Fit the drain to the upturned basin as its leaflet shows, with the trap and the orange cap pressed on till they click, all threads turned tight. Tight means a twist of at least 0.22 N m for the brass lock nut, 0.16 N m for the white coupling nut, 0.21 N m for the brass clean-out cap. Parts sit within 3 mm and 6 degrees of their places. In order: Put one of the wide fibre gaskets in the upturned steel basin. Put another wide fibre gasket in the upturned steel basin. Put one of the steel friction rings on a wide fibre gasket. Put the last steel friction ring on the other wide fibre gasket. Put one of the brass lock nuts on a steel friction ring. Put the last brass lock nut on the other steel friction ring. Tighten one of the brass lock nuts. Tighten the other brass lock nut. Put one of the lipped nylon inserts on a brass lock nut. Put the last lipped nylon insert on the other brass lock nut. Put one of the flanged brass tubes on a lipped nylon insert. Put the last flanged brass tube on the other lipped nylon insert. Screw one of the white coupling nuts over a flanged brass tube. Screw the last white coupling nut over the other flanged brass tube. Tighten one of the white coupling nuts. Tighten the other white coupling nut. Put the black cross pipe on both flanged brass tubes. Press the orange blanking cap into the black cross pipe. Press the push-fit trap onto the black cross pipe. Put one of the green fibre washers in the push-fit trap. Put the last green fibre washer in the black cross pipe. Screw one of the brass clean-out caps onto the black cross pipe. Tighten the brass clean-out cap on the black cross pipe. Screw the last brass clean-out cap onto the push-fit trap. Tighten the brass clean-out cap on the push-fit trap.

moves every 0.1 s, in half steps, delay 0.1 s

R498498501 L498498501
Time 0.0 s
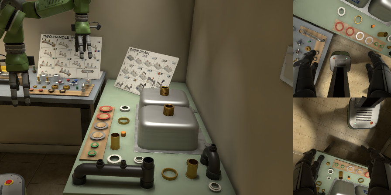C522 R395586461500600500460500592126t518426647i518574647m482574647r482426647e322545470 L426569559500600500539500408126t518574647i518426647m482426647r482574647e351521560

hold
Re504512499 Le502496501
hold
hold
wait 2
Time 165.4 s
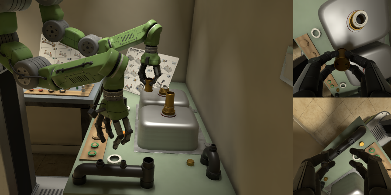C522 R480609430500600500423500564038t518473646i518527646m482527647r482473646e409564457 L511599556500600499592500462012t519513646i518485646m482484646r482516646e437558560

L576474573
L553488552
L531502528
L512506510
L501500502
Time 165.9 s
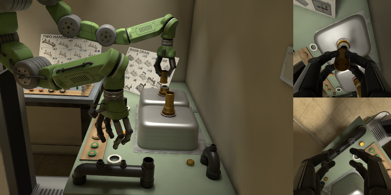C522 R480609431500600500423500564038t518473646i518527646m482527647r482473646e409564457 L529595573499600499592501462012t519513646i518485646m482484646r482516646e453548567

hold
hold
hold
hold
L503506505
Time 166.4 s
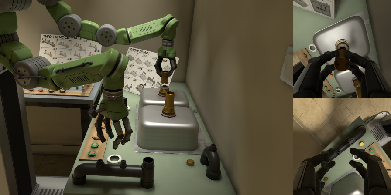C522 R480609431500600500423500564038t518473646i518527646m482527647r482473646e409564457 L529595573500600500592500462012t519513646i518485646m482484646r482516646e453548568

L506514508
L504518507
L501518504501500498500
L499516504
L498512501
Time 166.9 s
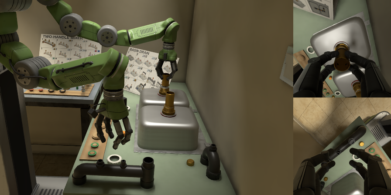C522 R480609431500600500423500564038t518473646i518527646m482527647r482473646e409564457 L531600575500600500592500462012t519513646i518485646m482484646r482516646e454549568

L498506501
hold
hold
hold
L498498499i501516493m501517493r501483493
Li501516493m501517493r501483493
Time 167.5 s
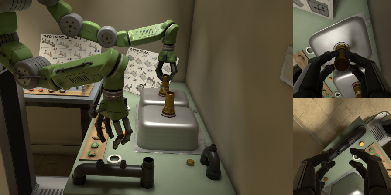C522 R479609430500600500423500564038t518473646i518527646m482527647r482473646e409564457 L531601575501600500592499462012t519513646i518485646m482484646r482516646e454550568

Li501516493m501517493r501483493
L496498499i501516494m501517493r501483493
hold
Li501516494m501517493r501483493
Li501516494m501517493r501483493
Lt499492497i501512495m501513495r501487495
Lt500497499i500504499m500505499r500495499
Lt500501500i500499500m500499500r500501500
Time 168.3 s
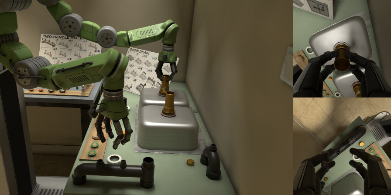C522 R480609431500600500423500564038t518473646i518527646m482527647r482473646e409564457 L531601574501600500592499462013t519513646i518485646m482484646r482516646e454550568

Lt500501500i500499500m500499500r500501500
Lt500502500i500499500m500498500r500502500
Lt500502500i500498500m500498500r500502500
Lt500507500i500494500m500495500r500506500
Lt499512500i500489500m500490500r500511500
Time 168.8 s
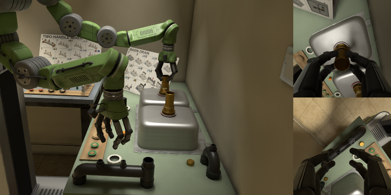C522 R480609431500600500423500564038t518473646i518527646m482527647r482473646e409564457 L531601574501600500592499462018t519517647i518482646m482481647r482519646e454550568

Lt499510500i500492500m500492500r500508500
Lt499505500m500496500r500504500
Li500499500
hold
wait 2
L498482499t500506500i500494500m500494500r500506500
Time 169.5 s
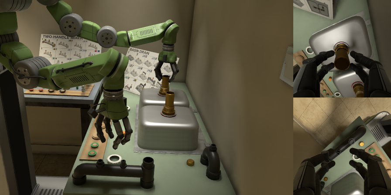C522 R480609431500600500423500564038t518473646i518527646m482527647r482473646e409564457 L531601574501600500592499462038t518527647i518473646m482473647r482527646e454550568

L496466501500496500500t500510500i500490500m500490500r500510500
L489456501500480500500
L474456503499458502500
L441468509499432502500
L407488516500414500500
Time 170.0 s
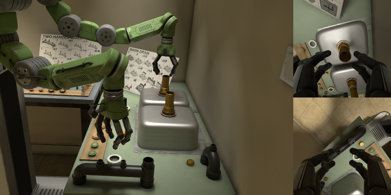C522 R480609430500600500423500564038t518473646i518527646m482527647r482473646e409564457 L527592575501600500599499484057t518537647i518464646m482464647r482536646e453548568

L386512518500408500500
L377530519499408502500
L380548518499406504500
L390566517499406504500
L404586515499406504500
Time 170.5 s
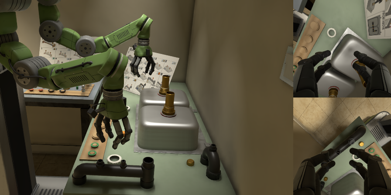C522 R479609431500600500423500564038t518473646i518527646m482527647r482473646e409564457 L497599580502600500576499565058t518537647i518463646m482463647r482537646e428563569

L416600514499406502500
L434612511499408502500
L450616508499408502500
L467614505499406502500
L480606502500408500500
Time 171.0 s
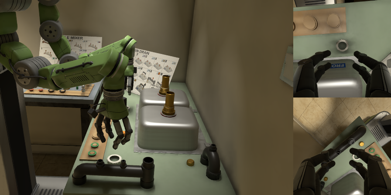C522 R480609431500600500423500564038t518473646i518527646m482527647r482473646e409564457 L479627583500600500499500600058t518537647i518463646m482463647r482537646e407584567

L489578501500424500500
L494546500500444500500
L496522499500468500500
Le494484498
hold
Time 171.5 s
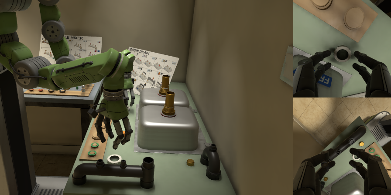C522 R479609431500600500423500564038t518473646i518527646m482527647r482473646e409564457 L477643583500600500448500586058t518537647i518463646m482463647r482537646e402586566

L498498501
Le496484499
Le496484499
Le496484499
Le496484499
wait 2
L498508499
L498518499
L498530501
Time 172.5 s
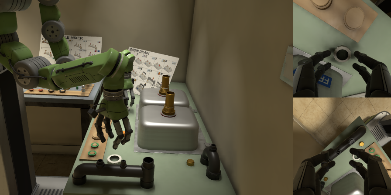C522 R479609431500600500423500564038t518473646i518527646m482527647r482473646e409564457 L477643583500600500449500586058t518537647i518463646m482463647r482537646e402586566

L498538501501500498500t500497500i500503500m500503500r500497500
L498532499t500492500i500508500m500508500r500492500
L498520499t500488500i500512500m500512500r500488500
L498510501t500488500i500512500m500512500r500488500
Lt500498499i500503499m500503499r500497499
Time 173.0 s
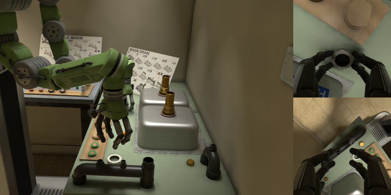C522 R480609431500600500423500564038t518473646i518527646m482527647r482473646e409564457 L477651584500600500449500586045t518530647i518469646m482469647r482531647e402586565

Lt500494497i500509497m500510497r500491497
Lt500489496i500517495m500518494r500484495
Lt500487496i500519494m500520494r500481494
hold
L498496499500498500500i500518495m500518495
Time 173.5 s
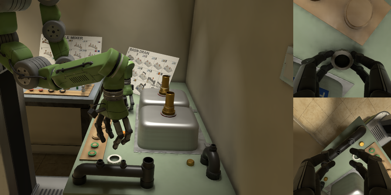C522 R480609431500600500423500564038t518473646i518527646m482527647r482473646e409564457 L477652584500600500448500586040t518528646i518472646m482471646r482529646e402586565

L498484499500490500500r500482495
L500464500500480500500
L502434501500470500500
L507406498500462500500
L520386496500458500500
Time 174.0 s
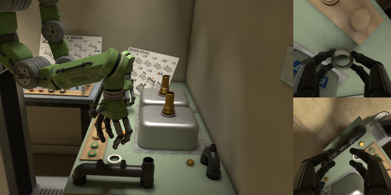C522 R479609431500600500423500564038t518473646i518527646m482527647r482473646e409564457 L477641584500600500434500575040t518528646i518472646m482471646r482529646e402586566

L531382495500460500500
L542398494499464502500
L548418492498468501500
L555424492498470499500
L571420488500466500500
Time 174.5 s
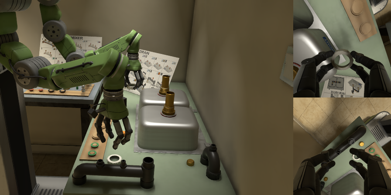C522 R480609431500600500423500564038t518473646i518527646m482527647r482473646e409564457 L488614582500600500412500548040t518528646i518472646m482471646r482529646e415581568

L584418486500460500500
L597418483500458500500
L601424483500460500500
L603430483501460498500
L599442484499458498500
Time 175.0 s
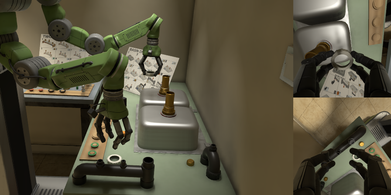C522 R480609430500600500423500564038t518473646i518527646m482527647r482473646e409564457 L513594577499600500401499513040t518528646i518472646m482471646r482529646e439560569

L581466487499458496500
L559492491501460496500
L533514495501468498500
L511524499499476498500
L500518500
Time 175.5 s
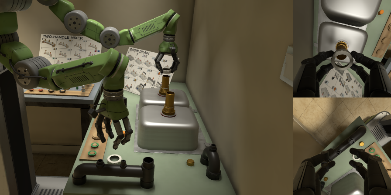C522 R480609430500600500423500564038t518473646i518527646m482527647r482473646e409564457 L530590574499600500403499478040t518528646i518472646m482471646r482529646e457551568

hold
L498498501501500498500
hold
hold
L498506501
L497512503
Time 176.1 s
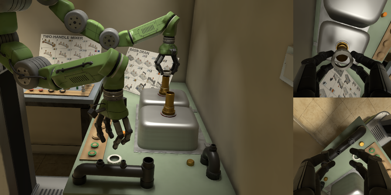C522 R479609430500600500423500564038t518473646i518527646m482527647r482473646e409564457 L530592574500600500403500474040t518528646i518472646m482471646r482529646e457552568

L497514503
L498514501
L498522499
L498530499
L498536499
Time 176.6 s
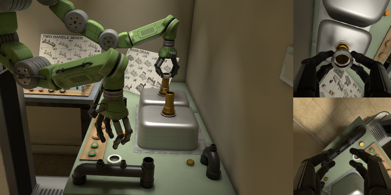C522 R479609431500600500423500564038t518473646i518527646m482527647r482473646e409564457 L530597574500600500403500475040t518528646i518472646m482471646r482529646e456554568

L498540501
L498542501
L496540501
L496530499
L498520499
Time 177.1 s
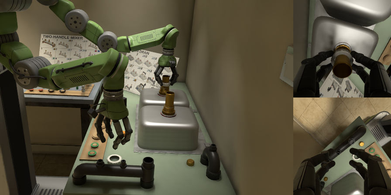C522 R480609431500600500423500564038t518473646i518527646m482527647r482473646e409564457 L531608575500600500403500475040t518528646i518472646m482471646r482529646e454557568

L498508499
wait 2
Lt500490498i501513497m501513497r501486497
Lt500497499i500504499m500504499r500495499
Lt500501500i500499500m500499500r500501500
Lt500501500i500499500m500499500r500501500
Lt500502500i500498500m500498500r500501500
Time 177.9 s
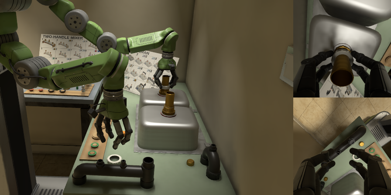C522 R479609431500600500423500564038t518473646i518527646m482527647r482473646e409564457 L530611574500600500403500475044t519531646i518471646m482471646r482531646e454557568

L498498501t500502500i500498500m500498500r500502500
Lt500505500i500494500m500494500r500505500
Lt500506500i500494500m500494500r500506500
Lt500504500
Li500497501m500497501r500502501
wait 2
R496510513t500494500i500506500m500506499r500494500 L498484499
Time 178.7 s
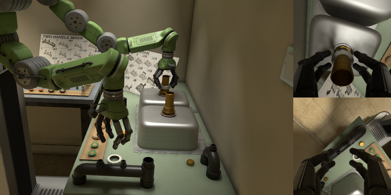C522 R479609430500600500423500564038t518473646i518527646m482527647r482473646e409564457 L530611574500600500403500475057t519537646i518463647m482463647r482537647e454557568

R495522530500498500500t500490500i500510500m500510499r500490500 L498466499
R492544554 L498442499
R490564574500496500500m500506500 L496428501500502500500
R487576590 L494436500
R486582596501498498500 L488456498499504502500
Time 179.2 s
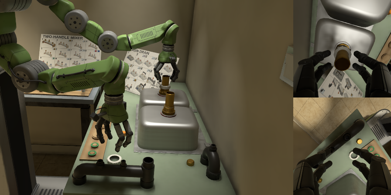C522 R479618442500600500422500562056t518463646i518536646m482536646r482464646e405569461 L530599574501600500403501475057t519537646i518463647m482463647r482537647e455555568

R486584588501496498500 L467466490
R491578572 L449466482500504500500
R494556546 L437476479
R496532522502498499500 L432490477499502502500
R497520510 L428496476
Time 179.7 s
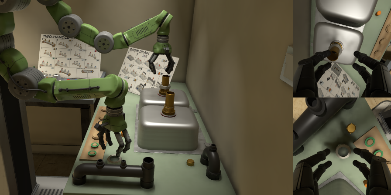C522 R476639462500600499420500560058t518463646i518537646m482537646r482463646e399576464 L521590572501600500402501478057t519537646i518463647m482463647r482537647e449556567

R497514503 L426514475499504502500
R498506501e500504500 L423542477e424522488
Re500498500 L441552482501504502500e436524491
Re502498501 L467544490e464516495
L487528496e488510498
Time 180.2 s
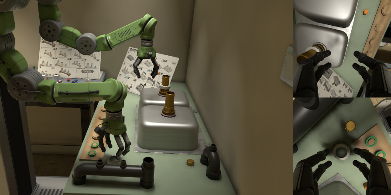C522 R476642464500600500420500560058t518463646i518537646m482537646r482463646e399577464 L502596566501600500402501481057t519537646i518463647m482463647r482537647e429560564

Le498506501
hold
L498498499
Re500512500
R500504500
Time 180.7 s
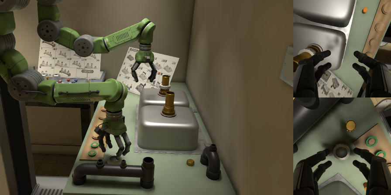C522 R476642464500600500420500560058t518463646i518537646m482537646r482463646e399578464 L501600565500600501402500481057t519537646i518463647m482463647r482537647e428561563

R502512499
R502524499
R500538500m500499500
R500536500t500506500i500494500m500494500r500506500
R498526499t500511500i500488500m500488500r500511500
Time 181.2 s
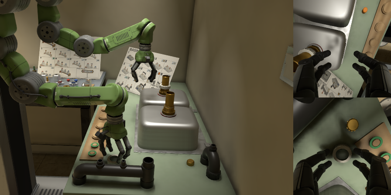C522 R477648463500600500420500560058t518463646i518537646m482537646r482463646e400580464 L501600565500600501402500481057t519537646i518463647m482463647r482537647e428562563

R498512499499500498500t500512500m500488500r500512500
Ri500493500m500493500r500507500
Rt500503499i500495499m500495498r500504499
Rt500508498i500487497m500486496r500512497
Rt500513496i500480494m500480493r500519494
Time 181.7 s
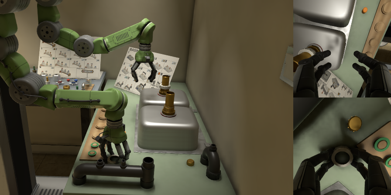C522 R477651463501600500420501560043t518470647i518530647m482530647r482470647e399581464 L501600565500600501402500481057t519537646i518463647m482463647r482537647e428562563

Ri500481494m500481494
R498500499
R498492499500488500500i500483495m500482495
R498480499500466500500
R506464506500444500500
R518452518500426500500
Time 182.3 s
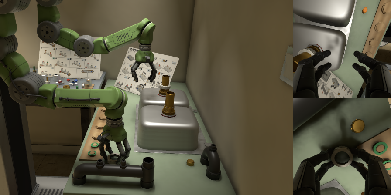C522 R477649463501600500411501545041t518471646i518528646m482528646r482471646e399580464 L501600565500600501402500481057t519537646i518463647m482463647r482537647e428562563

R532432533500414500500
R545408545500410500500
R555394554499410502500
R559390560499412502500
R562394563500412500500
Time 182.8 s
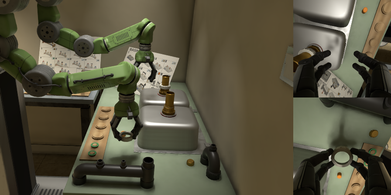C522 R489626474500600500406500466041t518471646i518528646m482528646r482471646e410573466 L501600565500600501402500481057t519537646i518463647m482463647r482537647e428562563

R564396563500410500500
R570400567500410500500
R574408573500410500500
R579418578500410500500
R582428581501412498500
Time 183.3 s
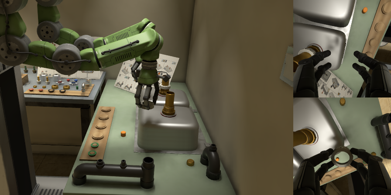C522 R508599493500600499464499407041t518471646i518528646m482528646r482471646e433555474 L501600565500600501402500481057t519537646i518463647m482463647r482537647e428562563

R586446582502412499500
R584466580502412499500
R568486565501422498500
R540508539501438496500
R518514518503460497500
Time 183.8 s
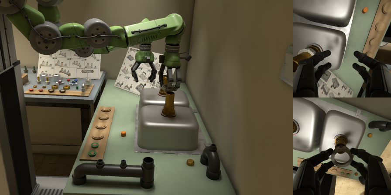C522 R530589513499600499540499408041t518471646i518528646m482528646r482471646e456533487 L501600566500600501402500481057t519537646i518463647m482463647r482537647e427562563

R503510503
hold
R497502497501500498500
hold
hold
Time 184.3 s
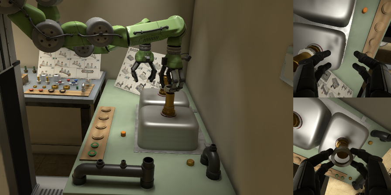C522 R531591514501600500551499414041t518471646i518528646m482528646r482471646e458532488 L501600565500600501402500481057t519537646i518463647m482463647r482537647e427562563

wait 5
R497498497
hold
hold
R497498497
R497504495
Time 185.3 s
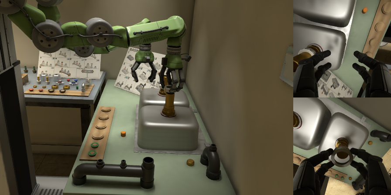C522 R531591514501600500550499414041t518471646i518528646m482528646r482471646e458533488 L501600565500600500402500481057t519537646i518463647m482463647r482537647e427562563

R497512495
R497516495
R497518497i501483495m501483496r501518495
R496522499
R496528499
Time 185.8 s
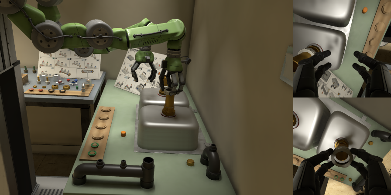C522 R531595514501600500550499414041t518471646i518528646m482528646r482471646e458534487 L501600565500600500402500481057t519537646i518463647m482463647r482537647e427562563

R496536499
R497542497
R497544497
R499542498
R498532499500500500500
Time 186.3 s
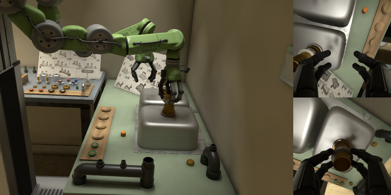C522 R531605514501600500551500414041t518471646i518528646m482528646r482471646e458539487 L501600565500600500402500481057t519537646i518463647m482463647r482537647e427562563

R496520499
hold
R495502494
R495502494
hold
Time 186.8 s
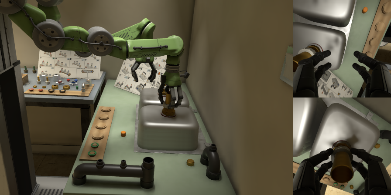C522 R532610514501600500551500414041t519471646i518528646m482528646r482471646e458540488 L501600566500600500402500481057t519537646i518463647m482463647r482537647e427562563

L499496498
L502486499500496500500
Re502502501 L510476501500490500500e514476502
L534466510500484500500
L559460518500480500500
Re502502501 L582462525500480500500e581450514
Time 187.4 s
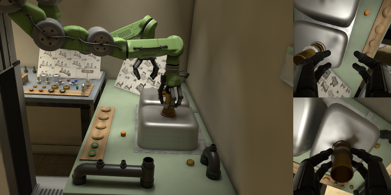C522 R531610514501600500551500414041t519471646i518528646m482528646r482471646e458541488 L505596567500600500403500474057t519537646i518463647m482463647r482537647e431557564

Re502496501 L594468528501480498500e591448517
L586478526501478498500e579456516
Rt499513496i501483495m501484496r501518495 L569492519501480498500
L543506511501484496500
Ri501483495m501484496r501518495 L520512504501488496500
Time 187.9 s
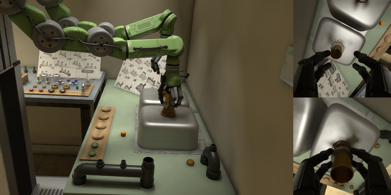C522 R532610514501600500551500414041t519471646i518528646m482528646r482471646e458541488 L527590573498600500410499456057t519537646i518463647m482463647r482537647e453545567

Ri501483495m501484496r501518495 L504510501
Ri501483495m501484496r501518495 L498502499501498498500
Ri501483495m501484496r501518495
Ri501483495m501484496r501518495 L497498497
Ri501483495m501484496r501518495
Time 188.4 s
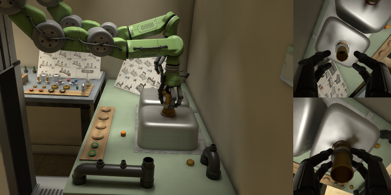C522 R532610514501600500551500414041t518471646i518528646m482528646r482471646e458541488 L530592574500600500413500451057t519537646i518463647m482463647r482537647e455545568

Ri501483495m501484496r501518495
Ri501483495m501484496r501518495
Ri501483495m501484496r501518495
Ri501483495m501484496r501518495
Ri501483495m501484496r501518495
Ri501483495m501484496r501518495
Ri501483495m501484496r501518495 L497498495
Ri502483495m502484496r501518495
Ri502483495m502484496r502518495
Ri502483495m502484496r502518495
Ri502483495m502484496r502518495
Ri502483495m502484496r502518495 L496504499
Ri502483495m502484496r502518495 L496514499
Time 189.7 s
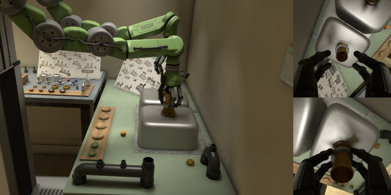C522 R532610514501600500551500414041t518471646i518528646m482528646r482471646e458541488 L530592574500600500413500451057t519537646i518463647m482463647r482537647e455545568

Ri502483495m502484496r502518495 L496530499
Ri502483495m502484496r502518495 L498548499
Ri502483495m502484496r502518495 L498560499
Ri502483495m502484496r502518495 L499560498
Ri502483495m502484496r502518495 L497548497t500495501i500506500m500506500r500494500
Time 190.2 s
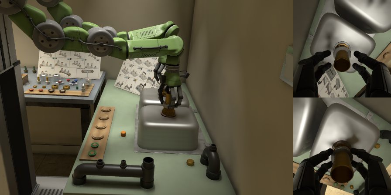C522 R532610514501600500551500414041t518471646i518528646m482528646r482471646e458541488 L530604575499600500413500451057t519537646i518463647m482463647r482537647e454550568

Ri502483495m502484496r502518495 L497532497t500489501i500511500m500511500r500488500
Ri502483495m502484496r502518495 L497516497t500488501i500512500m500512500r500487500
Ri502483495m502484496r502518495 L497504497t500498499i500502499m500502499r500497499
Ri502483495m502484496r502518495 Lt500496498i500505498m500506498r500494498
Ri502483495m502484496r502518495 L498502499t500493497i500511497m500511497r500489496
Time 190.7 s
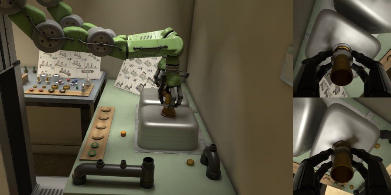C522 R532610514501600500551500414041t518471646i518528646m482528646r482471646e458541488 L530611574500600500413500451045t519530647i518469647m482469647r482530647e453553568

Ri502483495m502484496r502518495 Lt500491498i500514497m500514497r500486497
Ri502483495m502484496r502518495 Li500512497r500487497
R495502494500526500500t500512497i502485496m502486497r502516496 L497498497500526500500
R495502496500574500500t500511497i502486496m502487497r502515496 L497498497500572500500
R497502497500606500500t499510497i502487496m502488497r502514496 L497498497500604500500
R497502497500616500500i502488497m502489498r502513497 L498498499500614500500
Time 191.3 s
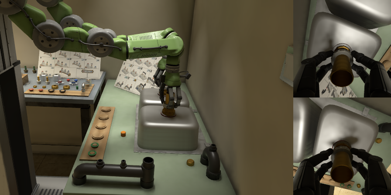C522 R531610514501600500528500404041t519471646i518528646m482528646r482471646e458542488 L530611574500600500403500474043t519530646i518471646m482471646r482530646e453553568

R497502497500618500500t499509498i502488497m502489498r502512497 L498500499500616500500
R497502497500620500500i502489497m502489498r502512497 L499500498500616500500
R497502495500620500500t500509498i502489497m502489498r502512497 L499498498500616500500
R497502495500618500500i502489497m502490498r502512497 L498498499500616500500
R497502495500618500500i502489498m502490498r502511498 L498500499500616500500e504484501
